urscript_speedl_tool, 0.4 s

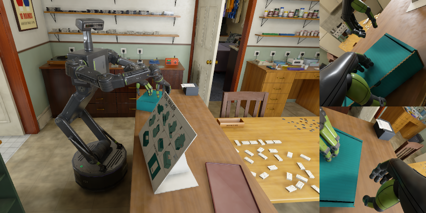R 27 531 1253, -3 100 -2, 62 3 78, 41, tips 15 19 124, 21 75 125, 4 75 125, -13 76 121, -28 78 109. L -100 580 1374, 19 98 -9, -88 21 44, 83, tips 15 1 124, 21 -96 125, 4 -99 125, -13 -95 121, -27 -95 107. Base. Camera 1538, 1 44 90, 100 -3 0

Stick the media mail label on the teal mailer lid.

speedl(in_tool([0.000, 0.000, 0.000, 0.00, 0.00, 0.00]), a=5) # right
rq_move(145) # right
set_thumb([0.000, 0.000, 0.000]) # right
set_index([0.000, 0.000, 0.000]) # right
set_middle([0.000, 0.000, 0.000]) # right
set_ring([0.000, 0.000, 0.000]) # right
set_little([0.000, 0.000, 0.000]) # right
speedl(in_tool([-0.003, -0.054, -0.083, 0.00, 0.00, 0.00]), a=5) # left
rq_move(60) # left
set_thumb([0.000, -0.014, 0.001]) # left
set_index([0.000, 0.014, 0.001]) # left
set_middle([0.000, 0.005, 0.000]) # left
set_ring([0.000, 0.006, 0.000]) # left
set_little([0.000, 0.003, 0.001]) # left
set_base([0.000, 0.000, 0.000])
